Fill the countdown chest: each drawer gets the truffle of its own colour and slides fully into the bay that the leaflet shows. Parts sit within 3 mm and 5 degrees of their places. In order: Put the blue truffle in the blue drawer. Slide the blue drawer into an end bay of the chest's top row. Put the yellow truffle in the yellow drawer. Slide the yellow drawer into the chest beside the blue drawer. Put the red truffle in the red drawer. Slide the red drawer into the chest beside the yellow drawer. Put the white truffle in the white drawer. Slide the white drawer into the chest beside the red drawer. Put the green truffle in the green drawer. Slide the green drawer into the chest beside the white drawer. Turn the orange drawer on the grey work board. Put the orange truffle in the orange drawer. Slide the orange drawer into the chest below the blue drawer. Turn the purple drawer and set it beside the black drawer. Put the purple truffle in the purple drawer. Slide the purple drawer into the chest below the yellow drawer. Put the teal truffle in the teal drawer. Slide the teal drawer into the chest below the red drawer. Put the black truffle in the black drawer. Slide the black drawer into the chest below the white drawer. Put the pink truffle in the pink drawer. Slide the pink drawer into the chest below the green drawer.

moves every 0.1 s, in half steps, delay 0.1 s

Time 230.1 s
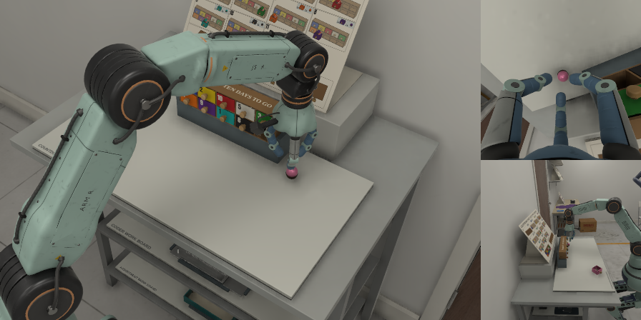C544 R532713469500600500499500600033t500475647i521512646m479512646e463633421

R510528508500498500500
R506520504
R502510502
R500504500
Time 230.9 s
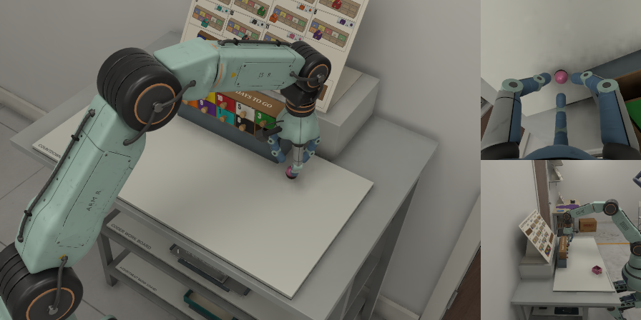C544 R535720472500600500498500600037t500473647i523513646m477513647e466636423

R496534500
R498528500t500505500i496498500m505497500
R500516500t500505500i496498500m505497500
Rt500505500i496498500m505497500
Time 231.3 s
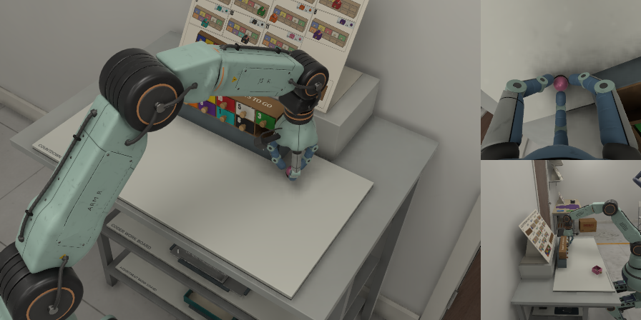C544 R535725472500600500498500600027t500479647i519511646m481511647e467636424

Rt500505500i496498500m505497500
Rt500501500i500499500m501499500
Rt500504498i496497498m505497497
Rt500507496i492495495m510494494
Rt500509495i489494494m512493493
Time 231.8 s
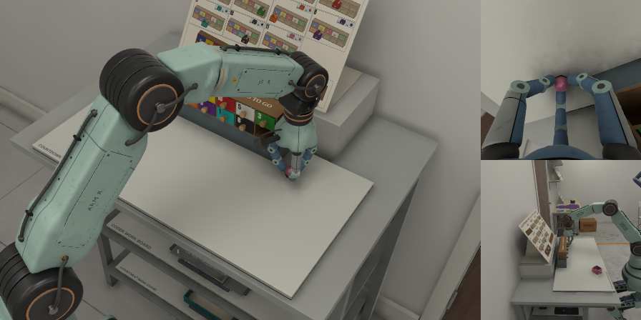C544 R535726472500600500498500600023t500481647i518510647m484509648e467636424

hold
hold
R500484500t500505498i494497498m506496497
R498464498
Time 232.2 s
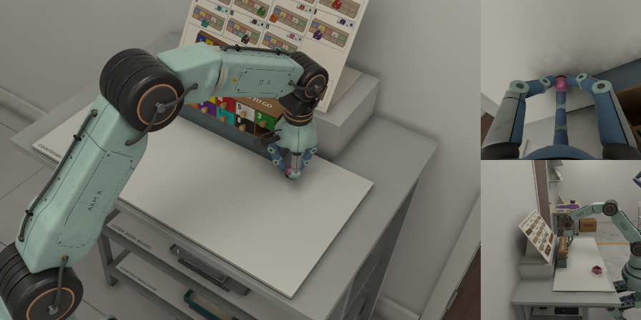C544 R535726472500600500498500600020t500483646i516509646m485509646e467636424

R496438494
R492424488500502500500
R483442479500504500500
R469468475500506500500
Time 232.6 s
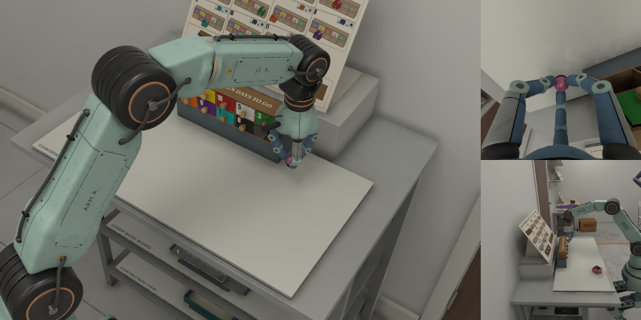C544 R534714470500600500498500600020t500483646i516510646m485509646e464633421

R443488484500508502500
R414496495500510502500
R394500508500514500500t500504499
R383500517500514500500
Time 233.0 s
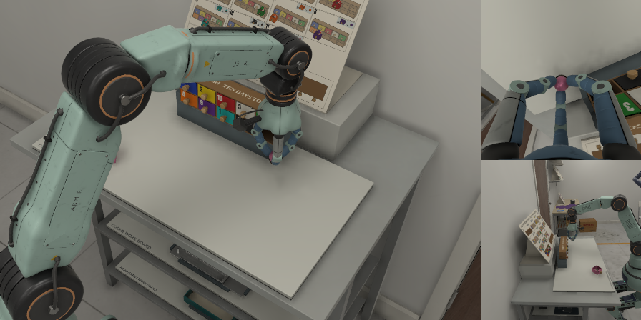C544 R522710467500600501504499600019t500483646i516509646m485508646e454626416

R381500521500514502500
R381500523500514502500t500502499m503499499
R381500525500514502500t500501502i500500503m499501503
R405500520500512504500m499501503
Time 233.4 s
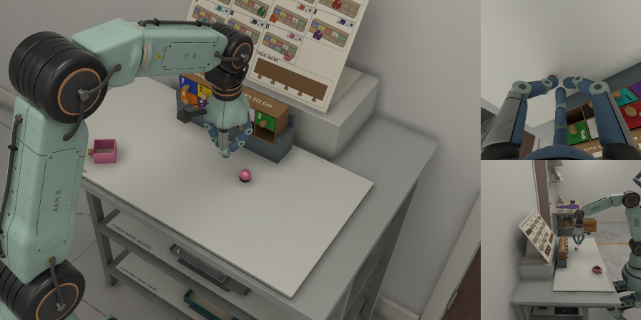C544 R496710471501600500515500599008t500487645i511507644m491505643e441620408

R454500510t500502502i499499502m500500503
R490500504500502502500t500505500i496498500m503498501
Rt500505500i495497500m504498500
Rt500506500i495497500m505497500
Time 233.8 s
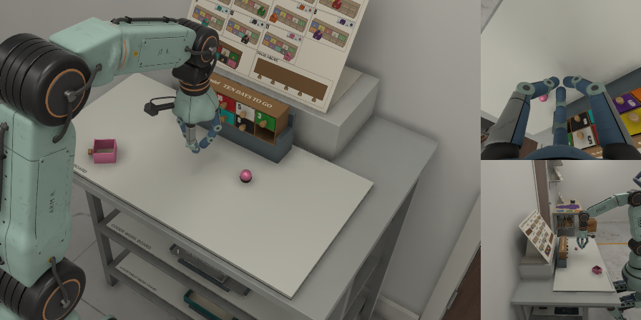C544 R483710473500600500521500598008t500488647i511506647m490506647e437618405

R502500500500500500500t500490500i507504500m493504500
R510504496t500482500i515509499m485509499
R524506495500502500500t500483499
R542512492500504500500
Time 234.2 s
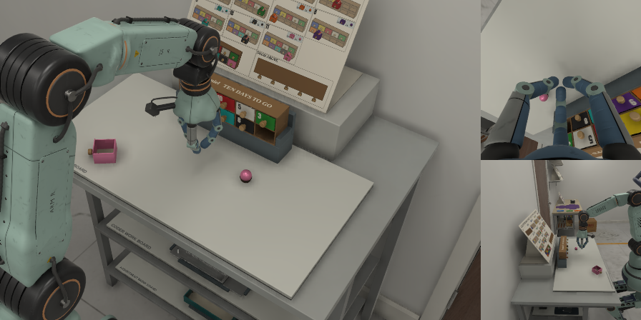C544 R484710473500600500521500598015t500483647i513508647m487508647e437619405

R559518488500506500500
R575524485500506500500
R579526485500506500500t500499500
R573528485500506498500
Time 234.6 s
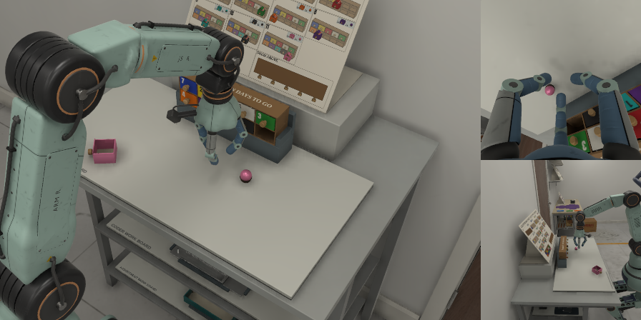C544 R496714470500600500525500597036t500474646i523513646m478513646e442621409

R557528488500506498500
R534524493
R516518497
hold
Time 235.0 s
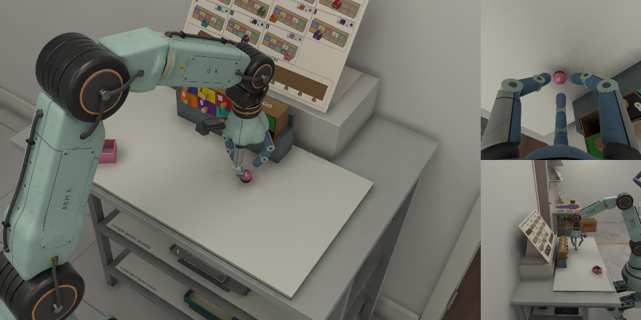C544 R509720468500600500529500596037t500473646i523513646m477513646e449624414

hold
hold
hold
hold
R500520500t500504500i496498500m504498500
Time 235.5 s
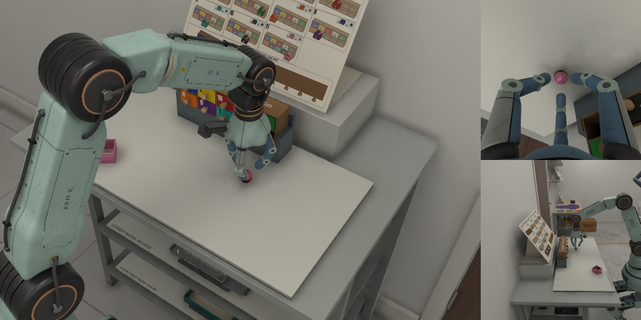C544 R509721468500600500529500596037t500473646i523513646m477513646e449624414

R498538500
R500532502t500504500i496498500m504498500
R500516502t500504500i496497500m504497500
Rt500504500i496497500
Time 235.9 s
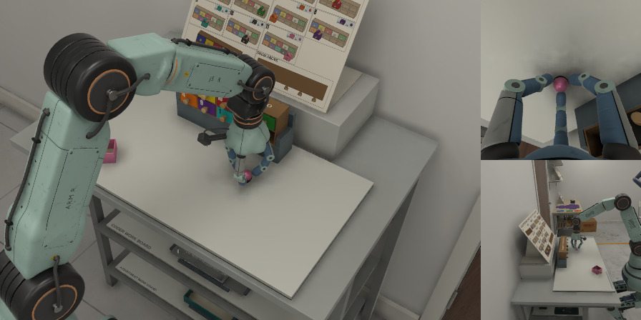C544 R509726468500600500528500596029t500477646i519512646m481512646e451625416

R500502498t500504500i496497500m504497500
Rt500502500i496497500m504497500
Rt500502499i497498498m503498498
Rt500505497i493496496m507496496
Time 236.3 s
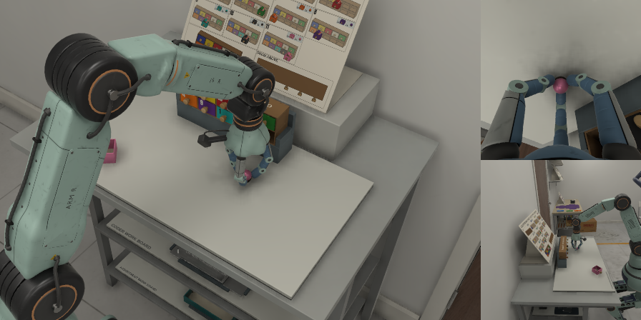C544 R509727468500600500529500596023t500480647i517510647m483510647e451625416

Rt500509496i489494494m511494494
Rm510494495
Rt500508497
R498498500t500507497i491495495
R496482502t500506498i492495496m508495496
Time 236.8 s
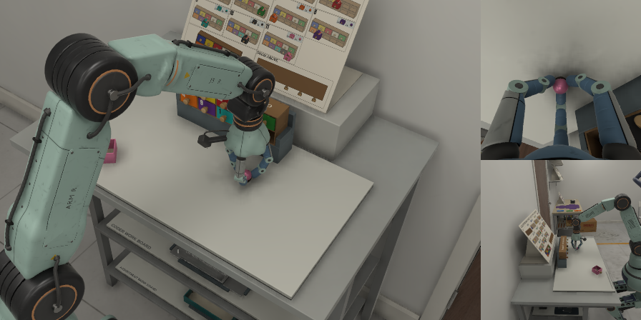C544 R509727468500600500529500596020t500481646i516509646m484509646e451625416

R490466504t500505498i493496497m507496497
R464452507500502500500i494496497m506496497
R433448513500504500500t500505498
R403460520500506500500i494497497
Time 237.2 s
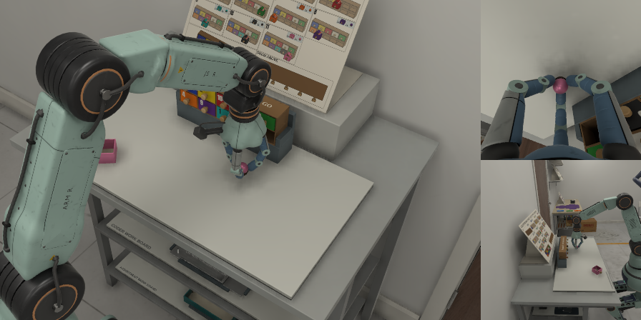C544 R507722468500600500529500596021t500481646i516509646m484509646e447623413

R385478523500506502500t500504498m505497497
R375490525500506502500
R373498527500506502500i495497498m505497498
R375500527500506502500
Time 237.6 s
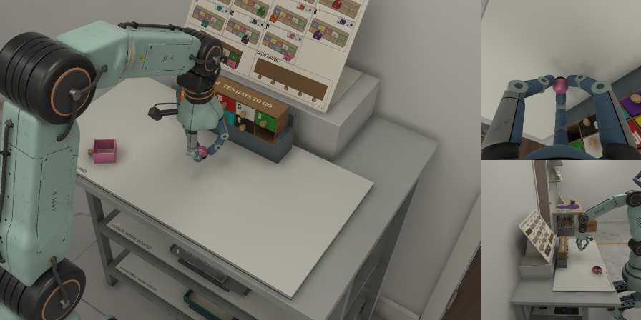C544 R482714473501600500533500594021t500481646i516509646m484509646e438619405

R373500527500508504500
R375502525502508504500
R375504525502506504500
R381508525500506504500
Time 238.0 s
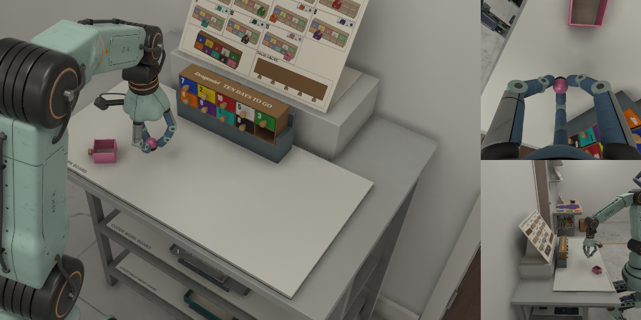C544 R458714478501600500538500593021t500481646i516509646m484509646e435617401

R391514524500506502500
R421520517
R456520510
R482514503
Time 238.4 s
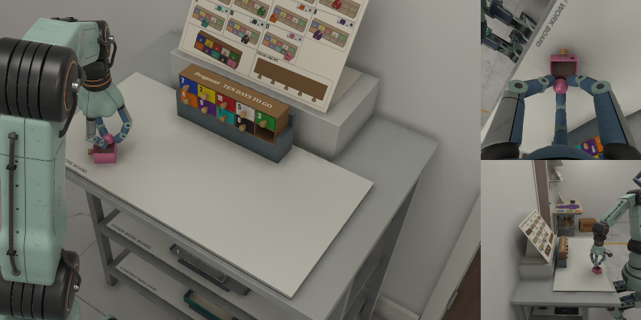C544 R432717483502600500542500591021t500481646i516509646m484509646e435618404

hold
hold
R500500500500502502500
hold
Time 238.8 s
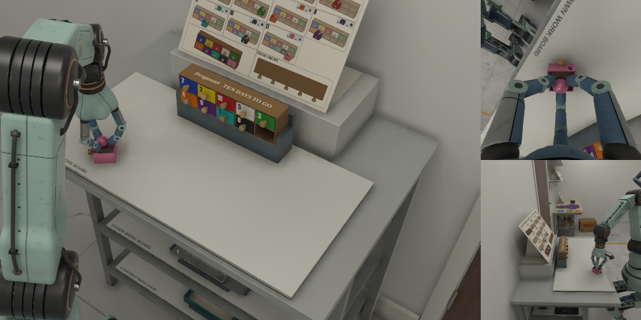C544 R430719483501600500542500591021t500481646i516509646m484509646e435618405

hold
R500504500t500507498i491494496m509495496
R500510500t500508497i491494495m510494495
Ri490494495
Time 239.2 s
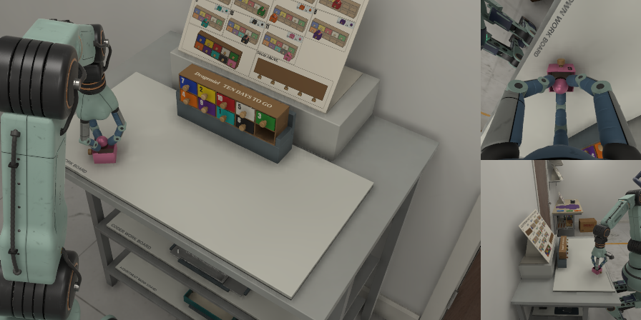C544 R430719483500600500543500590021t500481646i516509646m484509646e435618405

hold
R500500500
hold
Rt500506498i493496497m507495497
Rt500502499i498498499m502498499
Rt500499500i501501500m499501500
Rt500497500i503501500m498502500
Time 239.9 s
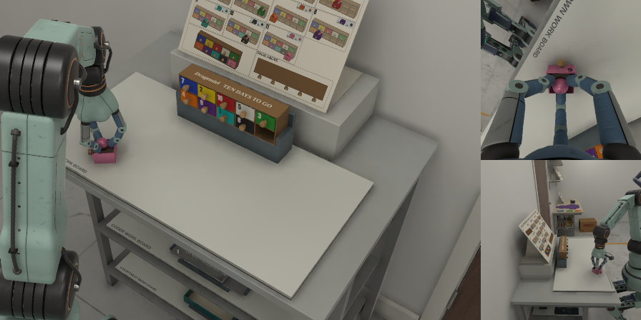C544 R430720483500600500543500591021t500481646i516509646m484509646e435618406

Ri502501500
hold
Rm499500500
hold
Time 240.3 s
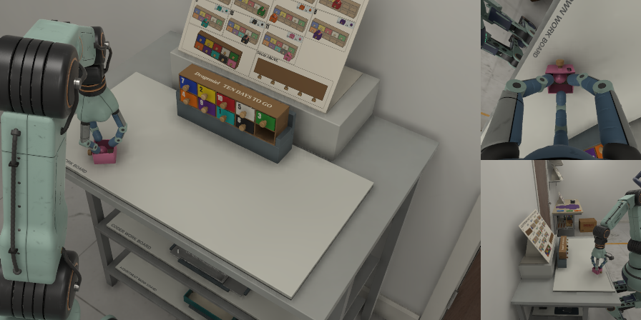C544 R430720483500600500543500591026t500478646i518510646m482511646e435618406

Ri501501500m499500500
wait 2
R500496500t500504500i496498500m504498500
R500490500
R498484500t500504500
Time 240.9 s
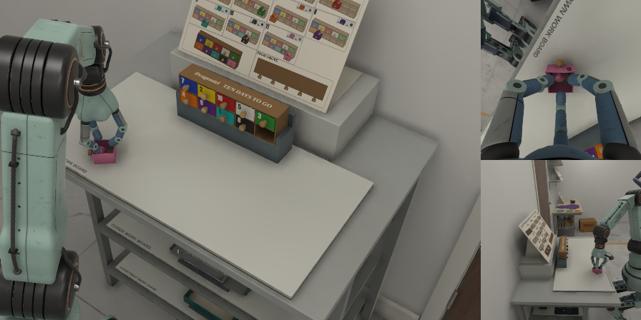C544 R430719483500600500543500591024t500480646i518510646m483510646e435618406

R496484498t500504500i496498500m504498500
R494494498t500504500i496498500m504498500
R494504498t500504500i496498500m504498500
R496510498t500504500i496497500m504497500
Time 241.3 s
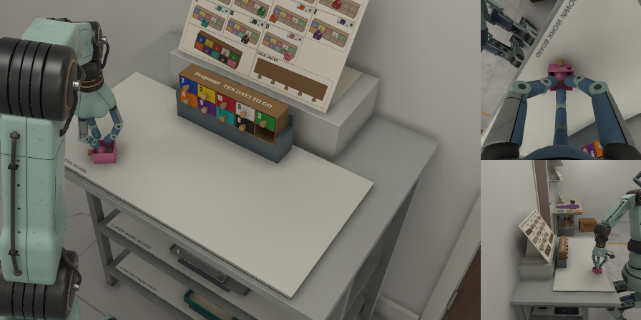C544 R429717483500600500542500591014t500485646i513508647m487508646e435618404

R498510498t500504500i496498500m503498500
R498506500t500502499i497498498m503498498
Rt500505498i493496496m507496496
Rt500501499i498499499m502499499
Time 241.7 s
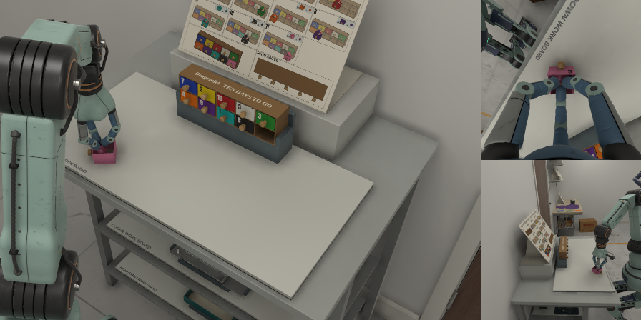C544 R428719483500600500542500591004t500489646i509505646m491505645e435618405

Rt500503499i496497499m504497499
Rt500506497i492496496m507496496
Ri491495495m508495495
Rt500503499i495498498m505498498
Rt500498501i501501501m499501501
R502502500t500500501i499500500m501500500
R502512498t500501500i498499499
R500522498t500500501i502501501m499501501
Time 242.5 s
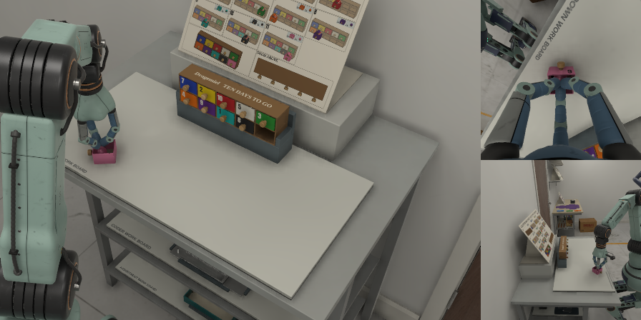C544 R428719483500600500543500591001t500490646i507504646m493504645e435618405

R500516500
R502506500m499501501
R504506500i502502501m499502501
R504506502i502503502
